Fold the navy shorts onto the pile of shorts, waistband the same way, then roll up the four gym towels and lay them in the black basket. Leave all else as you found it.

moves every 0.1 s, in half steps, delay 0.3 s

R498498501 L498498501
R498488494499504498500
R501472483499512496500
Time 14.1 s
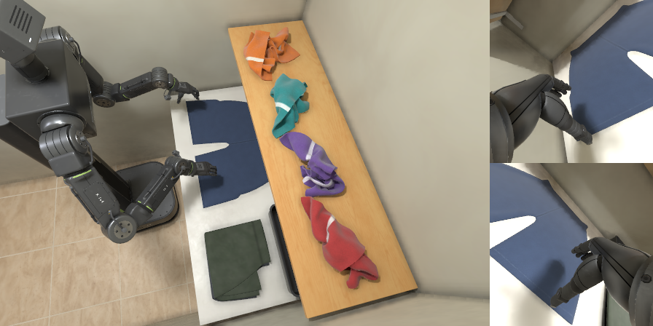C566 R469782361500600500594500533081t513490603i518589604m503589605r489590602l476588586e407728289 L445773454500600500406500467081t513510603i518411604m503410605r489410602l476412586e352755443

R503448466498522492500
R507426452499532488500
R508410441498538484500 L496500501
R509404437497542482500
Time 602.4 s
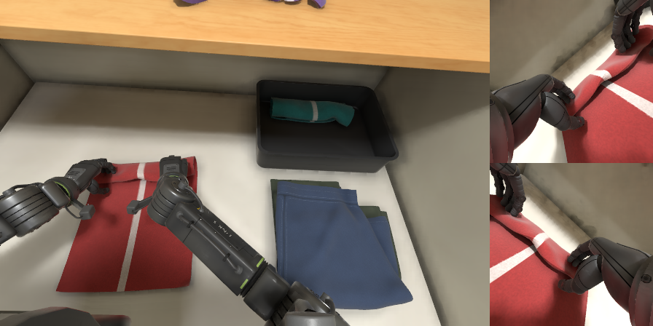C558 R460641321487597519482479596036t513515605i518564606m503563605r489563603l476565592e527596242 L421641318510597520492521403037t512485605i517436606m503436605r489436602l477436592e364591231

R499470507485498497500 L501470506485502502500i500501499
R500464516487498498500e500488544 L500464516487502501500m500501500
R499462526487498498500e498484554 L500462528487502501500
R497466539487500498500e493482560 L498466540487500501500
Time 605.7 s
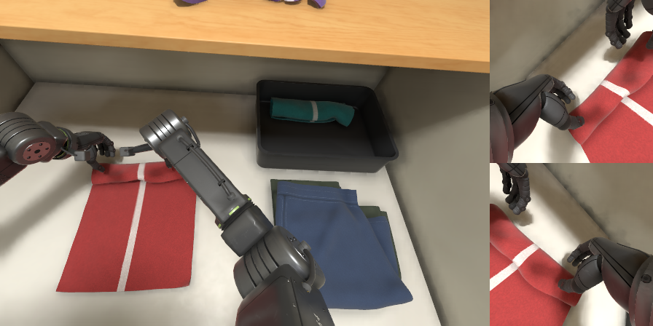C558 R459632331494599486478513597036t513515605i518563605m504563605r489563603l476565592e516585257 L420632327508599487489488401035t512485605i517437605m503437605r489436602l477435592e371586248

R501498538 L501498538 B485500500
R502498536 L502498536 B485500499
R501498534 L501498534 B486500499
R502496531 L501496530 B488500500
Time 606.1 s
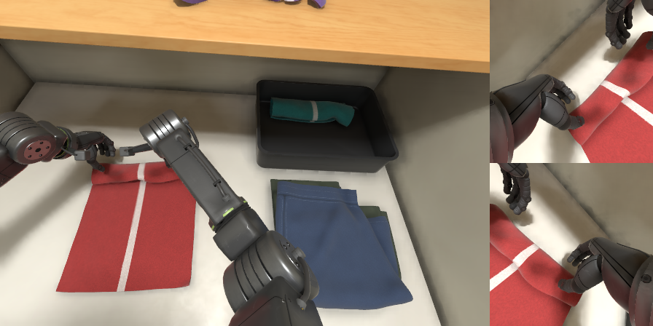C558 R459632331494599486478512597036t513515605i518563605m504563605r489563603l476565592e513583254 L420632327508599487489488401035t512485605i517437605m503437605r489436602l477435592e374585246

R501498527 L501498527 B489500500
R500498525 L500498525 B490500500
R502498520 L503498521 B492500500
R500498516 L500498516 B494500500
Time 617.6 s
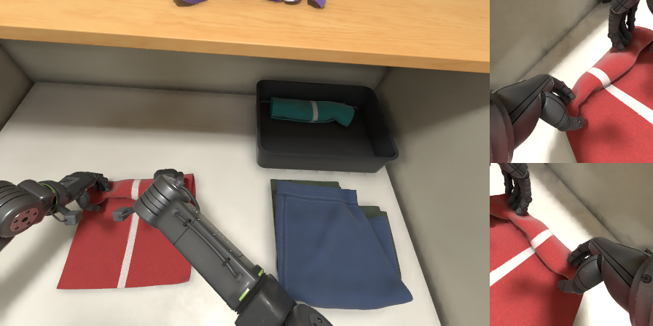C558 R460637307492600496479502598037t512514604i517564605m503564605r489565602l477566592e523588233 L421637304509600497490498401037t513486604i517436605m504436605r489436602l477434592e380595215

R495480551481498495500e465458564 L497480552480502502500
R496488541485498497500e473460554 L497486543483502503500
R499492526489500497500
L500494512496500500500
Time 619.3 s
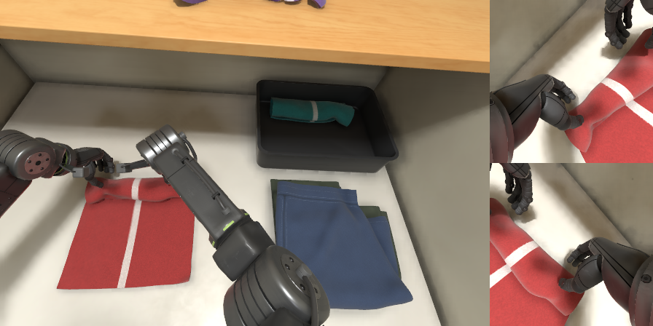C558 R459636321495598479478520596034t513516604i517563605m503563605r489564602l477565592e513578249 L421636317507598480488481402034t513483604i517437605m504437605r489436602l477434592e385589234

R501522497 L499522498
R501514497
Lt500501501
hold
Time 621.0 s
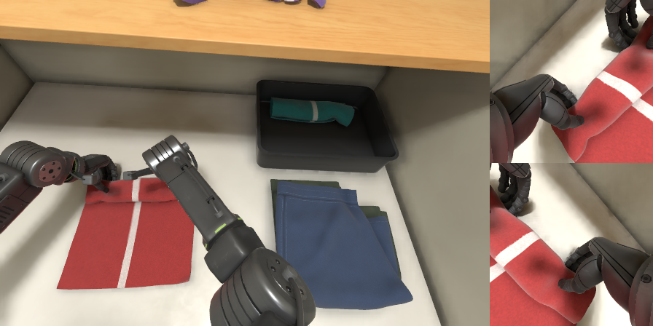C558 R459643321496598479478520596024t513516605i518551606m503554605r489552602l477554592e510579248 L421643318507598480489481402023t512484605i517449605m504448605r489449602l476446592e387590234

Ri500494499m500495500r500495500l500494500 Li500507499m500506500r500505500l500506500
Ri500493498m500495500r500494500l500494500 Li500508498m500506500r500505500l500506500
Rm500495500r500494500 Li500508498m500507499r500506500
Rm500495500 Lt501494499i500503499m500503499
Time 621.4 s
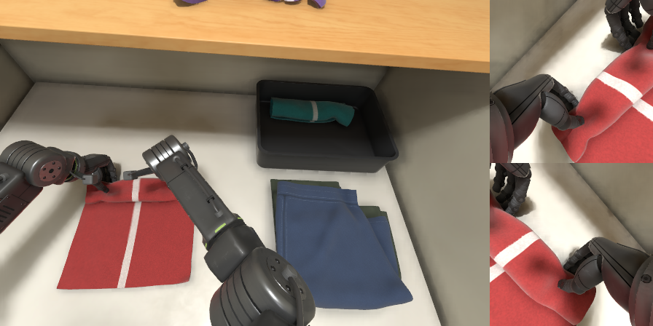C558 R459643321496598479478520596020t513514605i518545606m503548605r489546602l476546592e510579248 L421643318507598480489481402019t512484605i518453606m504453606r489455602l477454592e387590234

Rm500495500 Lt502477495i499510496m500506497
Rt500511499i500499500m500498499l501499500 Lt504462486i497517491m501510494
Rt502529493i499491496m501494496 Lt506453477i496523487m501513492
Rt504543483i497482490m501489493 L501506497i496522486m502514492
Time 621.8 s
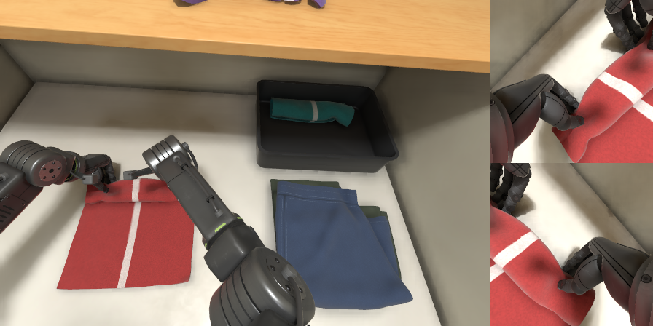C558 R459643321496598479478520596016t513513605i518540605m503543606r489539603l476541592e510579249 L421643318507598480489481402014t512485605i518459605m503458606r489460603l477460592e387590234

Rt505548477i497479487m501486493 Lt506457477i496523486m502515492
Rt505542478 L502506499t506458476
Ri497479487m501488494 Lt506457476m502516491
Rt505541477m501487493
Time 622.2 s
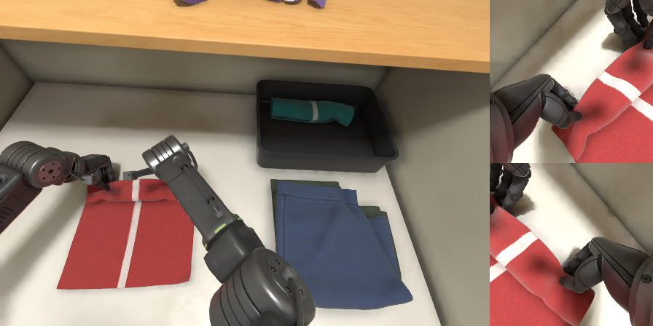C558 R459643321496598479478520596004t514522604i517536603m504540604r489539603l477540592e510579248 L421643317507598480489481402004t512476604i518460605m503458606r489461603l477460592e387590234

R501502497505500501500 L501502497504500500500
R501498497514502504500t505541476 L501498497512500500500t507457475
R501492495524502505500t505542476 L501492493522498499500
R501486490533504506500 L501486490533496497500
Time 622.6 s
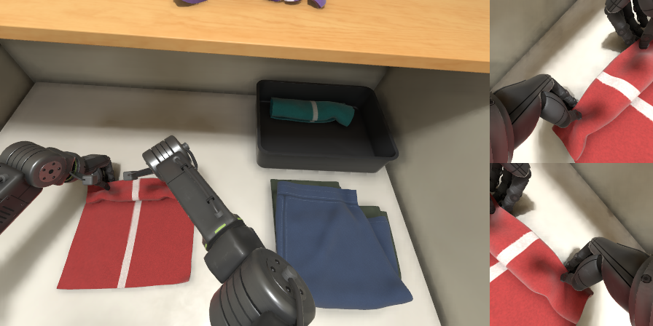C558 R459643321496598479478520596000t514525604i517538604m503538605r489539603l477540592e510579248 L421643317507598481489481402003t512476604i518460605m503459607r489461603l477460592e387590234

R502482487540504509500 L500482488541496495500
R501478486544504509500 L499478487545496495500
R503476485545504511500 L501476486545496495500
R503474485545504511500 L500474484546496497500
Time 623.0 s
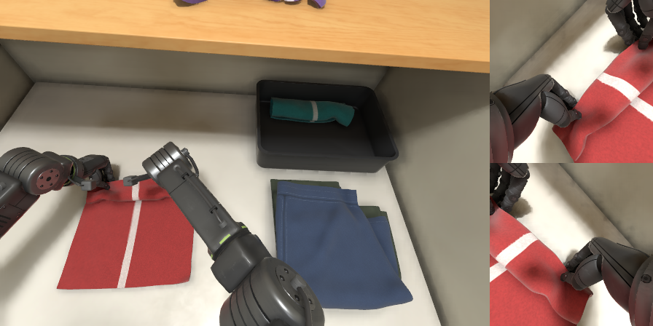C558 R459642321494599489479510597000t514526604i517538604m503538606r489539603l477540592e514582245 L421642317508599490489491401003t512475604i518460605m503459607r489461603l477460592e385592230

R502474483545504511500e523532439 L502476483546496497500i496525485
R501476481545504511500 L502476483548496496500
R502478478545504511500 L502476480547496494500
R503478477545504511500 L502478478547496494500
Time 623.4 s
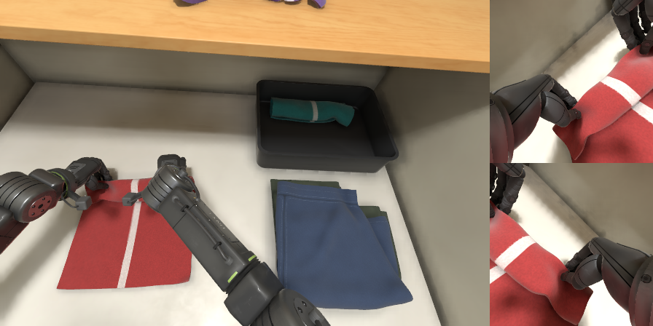C558 R460639320489599513481485597000t514527604i517539604m503539606r489539602l477540592e519587236 L421639316510599514492515401002t512474604i518459605m503459607r489461603l477460592e383595219

R503480477547504510500 L501480477546496497500
R502480476547504510500m502487491 L501482477546496497500
R502486471547504510500e449534402 L500486472546496497500
R505492465545506511500e439528401 L502492467546496497500
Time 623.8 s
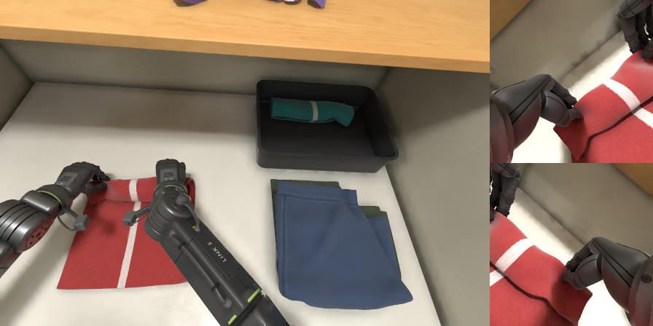C558 R460635318484592536484461591000t514527604i517539604m503539606r489539602l477540592e521593225 L421635315513592538494539408002t512473604i518458605m503458607r489461603l477460592e386598207

R506504458540504509500e451520415 L502500462542496497500t506461476
R504510454534504508500e484510444 L504506459536496498500
R501512453525502504500 L504512459527496499500
R499510454516500504500 L502512460
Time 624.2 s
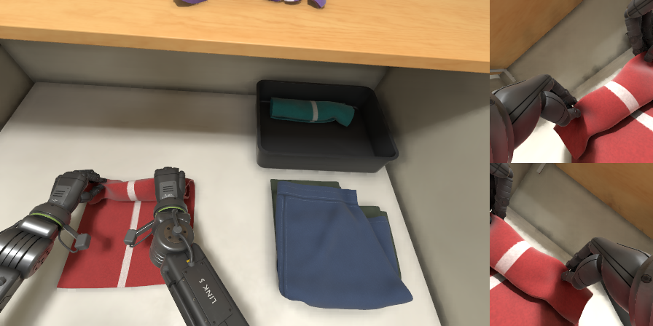C558 R460632315481579559489439578000t514527604i518539605m503539606r489539602l477540592e514598211 L421632312514579560497561421000t513471603i518458606m503458607r489461603l477460592e395600196

R501510458 L502514460509498500500e523494468
R502512460503500501500 L501514461e505494469
R502514460497500499500 L502514460497500499500e497494470
R502514460495500499500 L502514462493500499500e490494471
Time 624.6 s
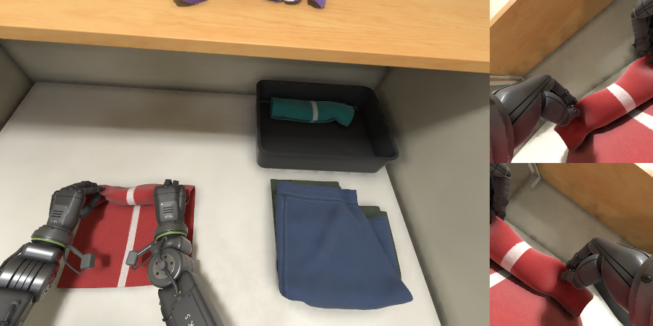C558 R460633308479568570492427568000t514528604i518540605m503539606r489539602l477540592e513599203 L422633306514568572499573432000t512471603i518458606m503458607r489461603l477460592e407599188

R503514464489498497500e508500474 L503516464489500501500e487496473
R503516468486498496500e509500479 L501516469487500501500e485498478
R501514477486498496500e509500488 L502516476485502502500
R501514481487498498500e508498493 L503514485487502501500
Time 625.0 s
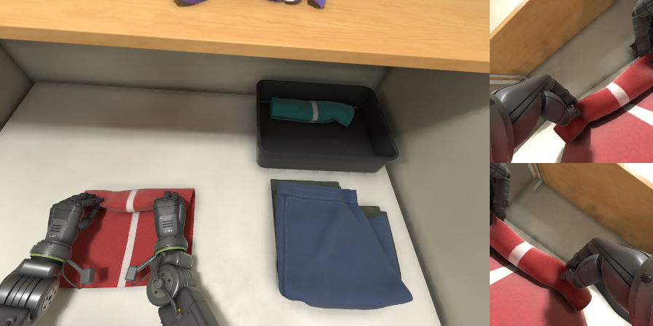C558 R461636302479568570492427568000t514528604i518540605m503539606r489539602l477540592e515599199 L422636300513568572500573431000t512471603i518458606m503458607r489461603l477460592e407598183

R500510488490500499500e506498499 L501510490491502500500
hold
hold
hold
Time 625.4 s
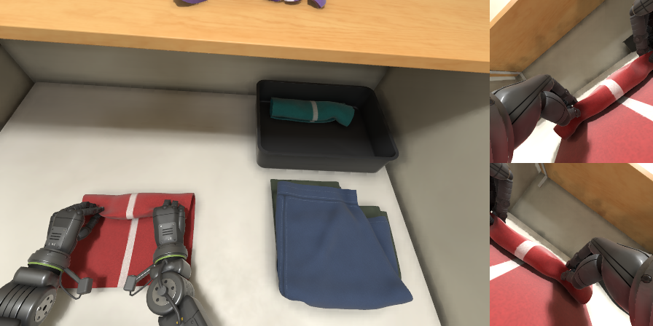C558 R461638297480573565490433573000t514528604i518540605m503539606r489539602l477540592e517599196 L422638296513573567499567426000t512471603i518458606m503459607r489462602l477460592e405598180

hold
R501500497497500499500t504539477 L499500498496500500500t506462477
R501500493486500496500t503535481i497481489m501491493r500503500l499503500 L501500493485502502500t505466481i496521488m502511492r500497500l499498500
R500498488471498494500t501517493i500499498m500507499r499510501l496512501 L500500488470502503500t502484494i499503497m500495499r499487502l497489501
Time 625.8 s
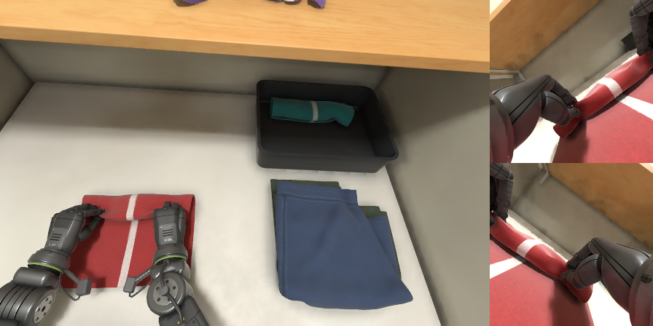C558 R461639297480575563490435575000t514528604i518540605m503539606r489539602l477540592e517599196 L422639295513575565498566425000t512471603i518458606m503459607r489462602l477460592e405598180

R500496484461496492500t499493500i500518501m500517500r499519501l498525501 L502498483459504505500t500508501i500483501m500482499r498476502l498479501
R498496480456494491500t498485501i500521501m499521500r500522500l501523500 L501498481454504503500t500517501i500482500m500480498r499477501l501477500e448502509
R499498482452494488500t498481501i499521499m500518499 L503496485452504504500t500520501i498480498m502482498r501487498e438504524
R498500488450494489500t499489501i499512499r501509499 L501496490452504504500t500513501i499489499m501490499r502494498e430504542
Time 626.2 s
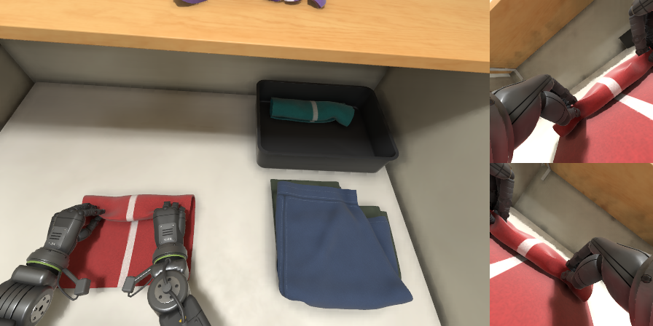C558 R461639296481579558490439579001t514528604i518541605m504542606r489542603l476543592e517599196 L422639294513579560498561421001t513470603i519456606m502456607r489458603l476457592e403598180

R499500494450494489500t500497500i500504499m500504499l501502499 L500496496452504504500t500504501i499496500m501497500l501497499e428504559
R498500497450494489500 L499498498452504504500e430502572
R497498499450494489500 L500498500451504503500t500498500
R498496501453494490500 L500498500452506504500
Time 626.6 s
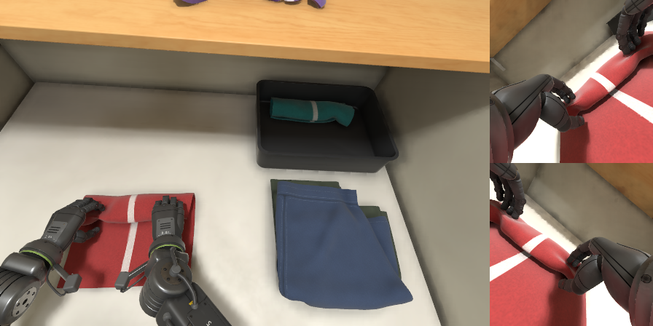C558 R461639293484592537485461591038t512513604i517564605m504564605r489563603l477566592e525597204 L423640291512592537494538408039t513487604i517435605m503435605r489437603l476435592e394598183

R498492501461496492500 L501492502461506504500
R499484503472496495500 L499484503471504502500
R500474504482498497500 L499476505482502501500i500501499
R499468510486498496500 L499468510487502501500m500501500
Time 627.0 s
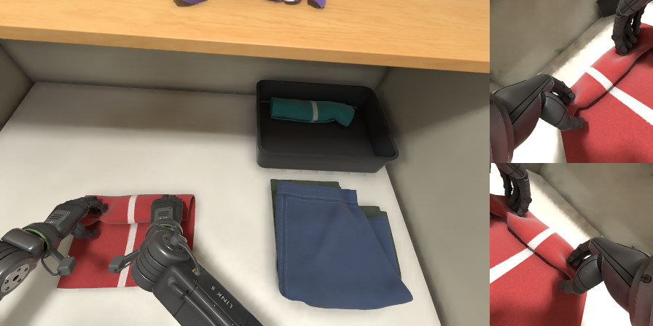C558 R461640292489599510481488597038t513514604i518565605m503565605r489565602l477567592e528594215 L423640291510599512492513401039t513486605i517435606m503435605r490435602l477433592e385598194

R498462520486498496500 L499464519485502502500
R497462532485498497500 L499460531485502502500
R498466545485498497500 L498466545485502502500
R497472552485500497500 L496472553487500501500
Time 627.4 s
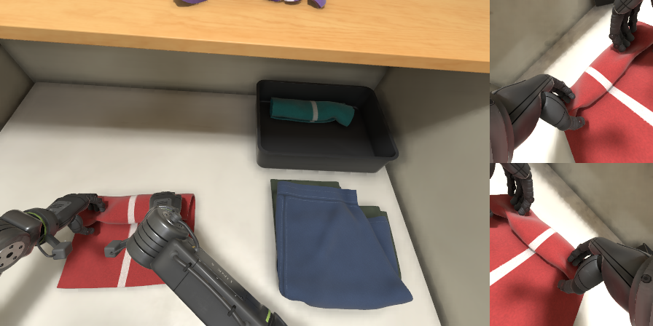C558 R461637293492600497479501598038t513514604i518565605m503565605r489565602l477567592e527592221 L422637291509600498490499401038t513486605i517436605m504435605r490435602l477433592e384598200

R496480550489500497500 L496482550488500500500
R497486539492500498500 L498486540491500500500
R498492524 L499492523
hold
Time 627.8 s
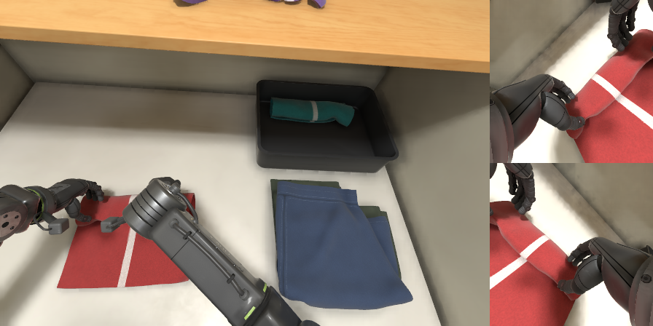C558 R461632299493599488478510597038t513514604i518565605m503565605r489565602l477567592e524590229 L422632297508599490489491401037t513486605i517436605m504436605r490435602l477433592e385598211

hold
hold
hold
R500506504497500499500t500501500m500499500 L500506504498500501500l500501500e495496512
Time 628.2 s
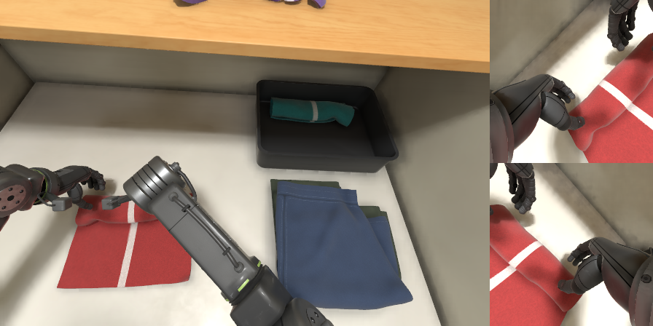C558 R460630304494599485478514597038t513514604i518565605m503565605r489565602l477567592e522588234 L422630302508599486489486402037t513486605i517436605m504436605r490435602l477433592e387596217

R500514512 L499514510496500500500e490492522
R500524516493498499500 L499526514492500502500e484488532
R499534519492498498500 L498534517491502500500
R499540514 L498542513
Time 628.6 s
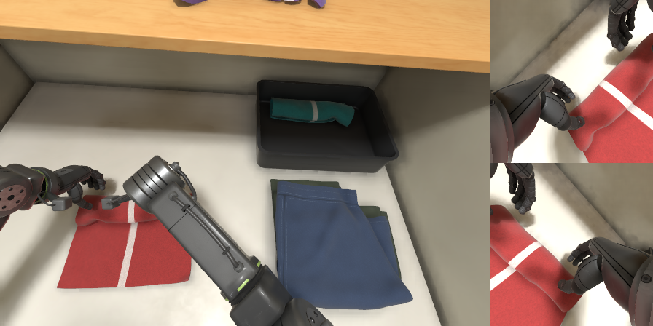C558 R460630304494599484479514597038t513514604i518565605m503565605r489565602l477567592e521588235 L422630302508599485489486402037t513486605i517436605m504436605r490435602l477433592e386596218

R499546505 L499544505
R500544500 L500544500
R501540497 L501540497
R501530497 L501532497
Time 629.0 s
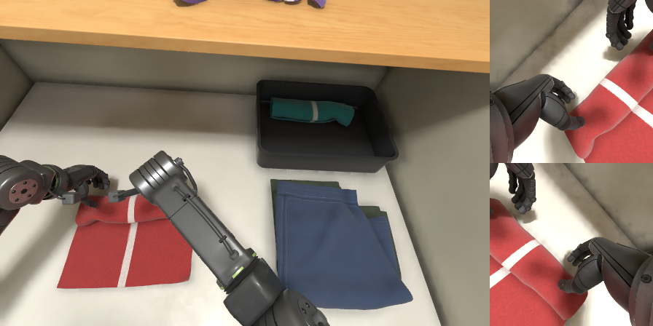C558 R460635307495598480478518596037t513515604i518565605m503564605r489565602l477567592e518587237 L422635305507598481488482402037t513486605i517436605m504436605r490435602l477434592e385595222

R501524497 L501522497
L501514497
R502510499
Lt500499500
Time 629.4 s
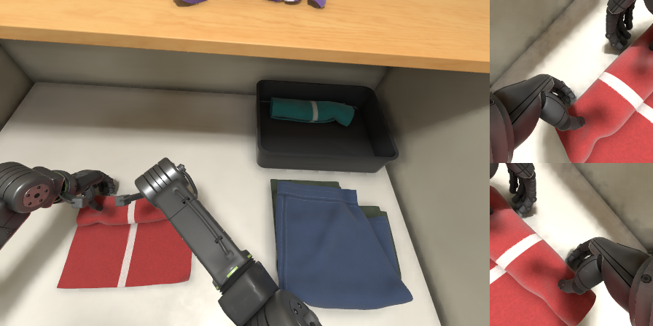C558 R460642307495598480478519596037t513515604i518565605m503564605r489565602l477567592e517587237 L422642305507598481488482402037t513486605i517436605m504436605r490435602l477434592e386595222

hold
hold
R502504499500500500500t499502500i500498500m500498500r500497500l500497500 Lt500497500i500502501m500503500r500503500l500503500
Rt499504500i500496500m500496500r500495500l500495500 Lt500495500i500504501m500505500r500505500l500505500
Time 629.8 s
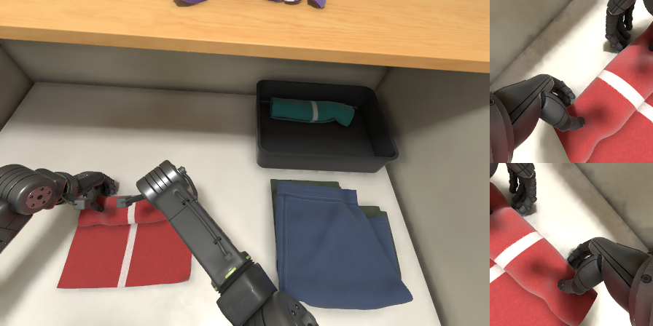C558 R460643307495598480478519596038t513514604i518565605m503564605r489565602l477567592e516587237 L422643305507598481488481402038t513486604i517436605m504436605r490435602l477434592e386595222

Rr500495500 Li500504500m500505500r500505500l500505500
Ri500496500m500496500r500495500l500495500 Lt500495500i500506500m500505500r500506500l500505500
Rt499504500i500497500m500496500r500495500l500495500 Lt500495500i500506500m500505500r500506500l500505500
Ri500496500m500496500r500495500l500495500 Lt500495500i500505500m500505500r500506500l500505500
Rt499500500m500496500r500494500l500495500 Lt500499500i500506500m500505500r500506500l500505500
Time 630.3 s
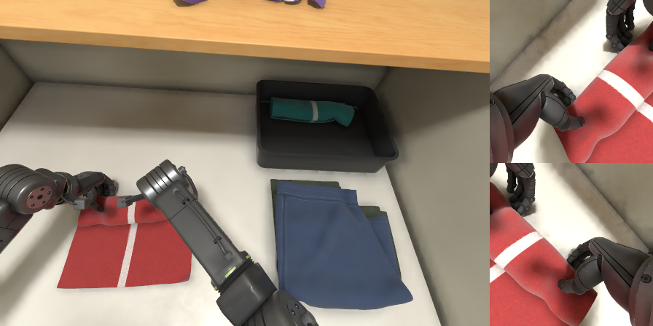C558 R460643307495598479478519596034t513515604i518561605m503561605r489560602l477562592e516587237 L422643305507598480488481402033t513485605i517439606m504440605r490439602l477438592e386595222

Ri500497500m500496500r500494500l500495500 Li500506500m500505500r500506500l500505500
Ri500497500m500496500r500494500l500495500 Li500506500m500505500r500506500l500505500
Ri500497500m500496500r500494500l500495500 Li500506500m500505500r500506500l500505500
Ri500497500m500496500r500494500l500495500 Li500506500m500505500r500506500l500505500
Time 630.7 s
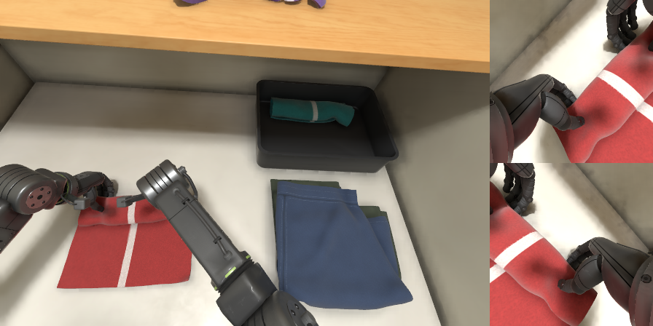C558 R460643307495598479478519596029t513515604i518557605m503556605r489554602l477557592e516587237 L422643305507598480488481402027t513485605i517445606m504446605r490446602l477444592e386595222

Ri500496500m500496500r500494500l500495500 Li500507500m500505500r500506500l501505500
Rm500496500r500494499l500495500 Li500507499m500505500r500506499l501506500
Ri500496500m500496500r501493499l500495500 Li500508498m500506500r500506499l500505500
Ri500496500m500496500l500494500 Lm500506500l500505500
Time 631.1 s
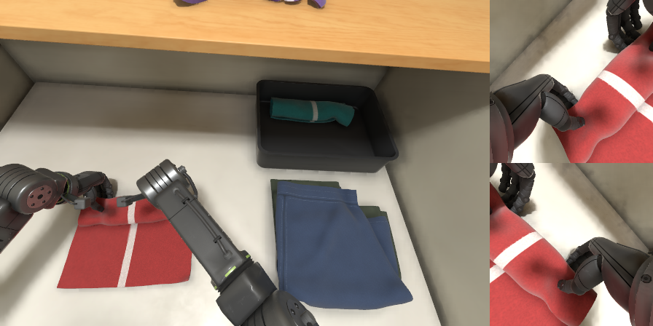C558 R460643308495598479478519596027t513514604i518554605m503551605r489547603l477550592e516587237 L422643305507598480488481402022t513486605i517452606m504452605r490454603l476451592e386595222

Ri500496500m500496500l500494500 Lm500506500l500504500
Ri500495500m500495500r500497500 Lt501477495i499510496m500504497
Ri500495500m500495500 L500506496t503461487i498518491m501508494
Ri500494500m500495500 Lt506451477i496523486m501511492
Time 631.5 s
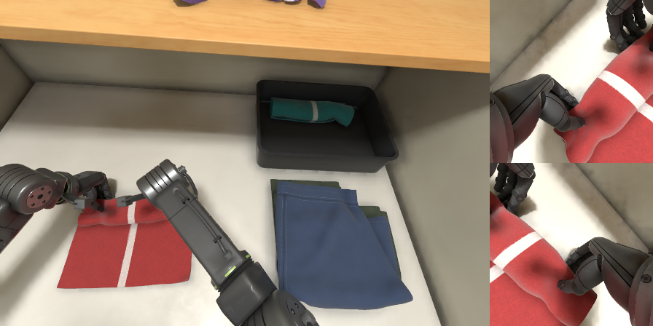C558 R460643308495598479478519596023t513513604i518550605m503547605r489541602l476544592e516587237 L422643305507598481488481402016t513487605i518458605m504458606r489461602l476457592e386595222

R502506496i500494499m500494499 Lt506454477i496523486m502512493
Ri500493498m500495499 Lt506456477
Ri500494498 Lt506456477m502514493
Lt506456476
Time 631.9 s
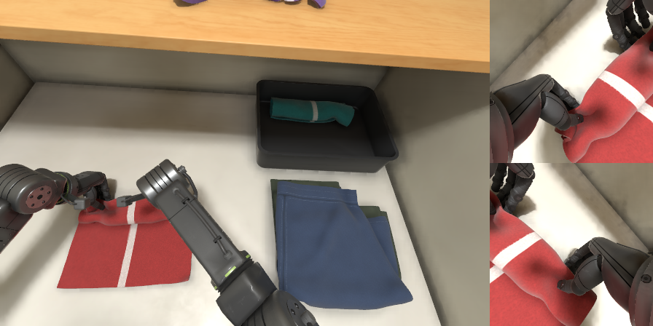C558 R460643308495598480478519596019t513513604i518546606m503542606r489539603l476540592e516587237 L422643305507598481488482402007t513480604i518461604m502461605r490461602l477460592e386595222

hold
Ri499496499
hold
R502502496503500501500t500514499i499497499m500497499 L500504496503498501500
R501498495511502503500t501531493i498489495m501493496 L500500496511498499500
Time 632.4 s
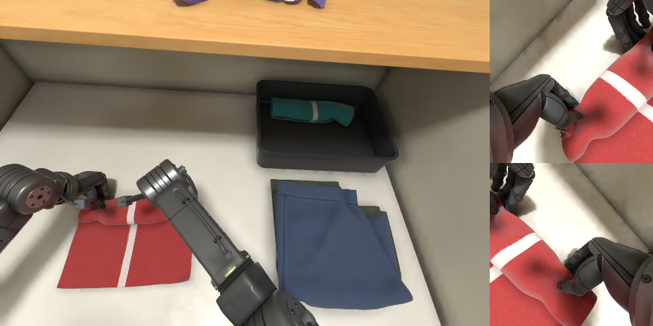C558 R460643308495598480478519596017t513511604i519542605m503539606r489538603l476540592e516587237 L422643305507598481488482402005t513478604i518460605m503461606r489461602l477460592e386595222

R502492492521502504500t504545483i497481489m502489493 L501494493522498499500t506456475
R504486491533504506500t505549477i497477487m502487492 L500486491533498497500t506456476
R503480489542504508500i498477486 L499480487542496497500
R502476487545504511500t505545477 L499476487546496497500m502514491
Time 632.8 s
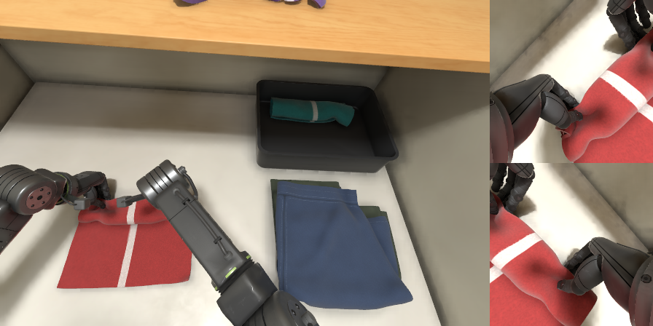C558 R460643308495598481478518596013t513514605i517541605m503539606r489538603l476540592e516588236 L422643305507598482489483402005t513478604i518460605m503461606r489461602l477460592e386595221

R503474485547504510500t505545477i496475485e530520439 L500474484548494496500
R502472483547504510500i496474485 L502472483548496496500
R501472481548504512500 L502472480548496496500
R502472480548504512500 L502472480548496496500
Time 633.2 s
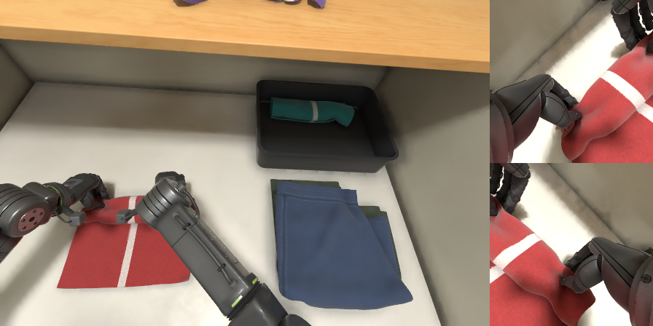C558 R460640307491600500480498598008t514520604i518542605m504540607r489539603l476540592e521591229 L421640305509600502490502401004t513476604i518459605m503460607r489461602l477460592e384597212

R503474477548504512500t505543477 L501474477548496496500r500501500
R502476476548504512500m502484490 L501476477550494495500e528502424
R501478474548506512500 L501476474550494495500e540500424
R502480471550506511500e460522401 L504480470550496495500
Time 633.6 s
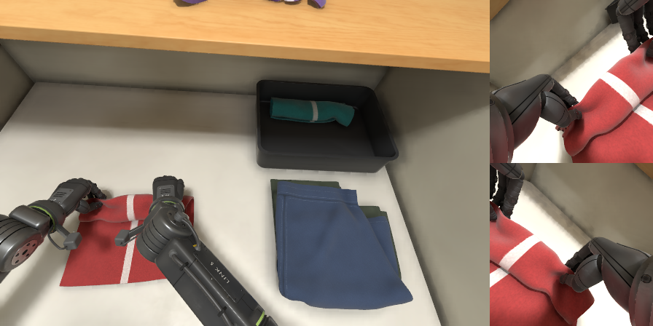C558 R460636305486596526482472594008t514522604i518543606m504542607r489540604l476540592e524594218 L422636303511596527493528404004t513475604i518458606m503459607r489461602l477460592e385598200

R503486466547506510500e450516400 L503486466548496496500
R504494459544504509500e450510404 L504496459545498498500
R504504454538502506500e464504421 L504504454538496499500
R502510451531502505500e493500451 L504508450531496498500t505461477e590482448
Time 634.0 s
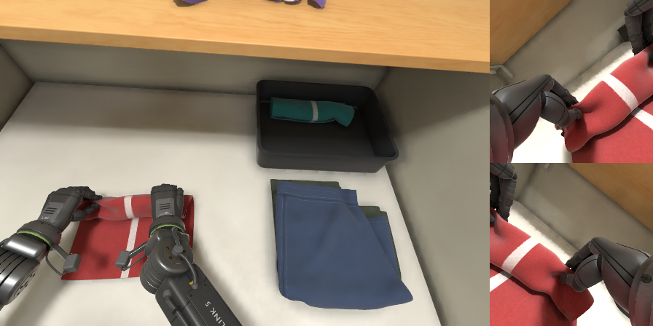C558 R460632303481585550488448584007t514523604i518543606m502542607r489540604l476540592e520598204 L422632300513585551497552415004t514473604i518457606m503458608r489461603l477460592e390599188

R500512452524502505500e516496472 L503512452524496498500
R501510453e527496482 L502512455m502517489
R500512456e522496483 L501514458e514488469
R503514457501500502500e518496478 L501514458502500499500e499490470
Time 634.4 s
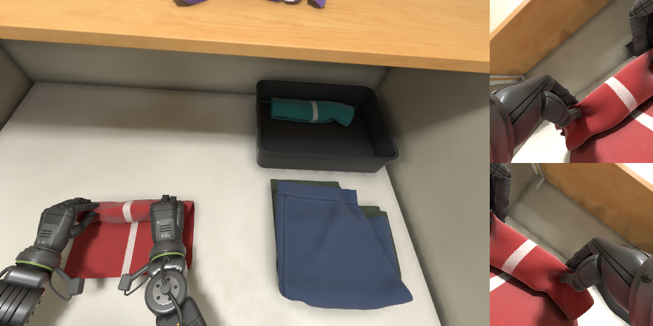C558 R461631297480572567491431572006t514523604i518543606m502542607r489540604l476540592e515599192 L422631294514571569499570428003t514473603i519456606m503457608r489460603l477460592e405597177

R501514458497500499500e510496473 L503514457497500499500e492490470
R502514460495498499500e506494471 L502514460494500501500e488490470
R502516462492498498500e500496468 L503516461489500501500
R502518467487498498500m503484490e494496469 L502518467487502501500
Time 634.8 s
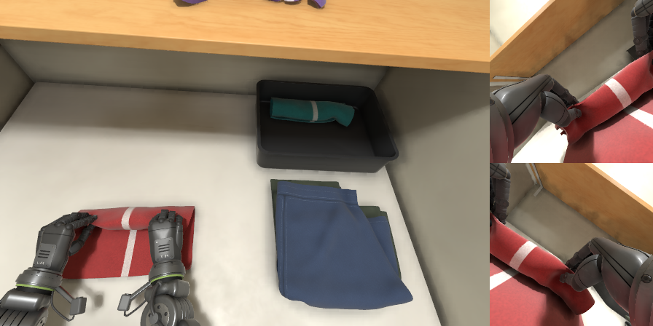C558 R461633290479567571493426567006t515524604i518543606m502542607r489540604l476540592e518599188 L423634287513567573500574433003t514472603i519456606m503457608r489460603l477460592e409595171

R501518474486500496500e490496471 L501520474487502501500
R501514481486500496500 L501516481487502501500
R500512488 L500512488
R501506495495500499500 L501506493494500501500
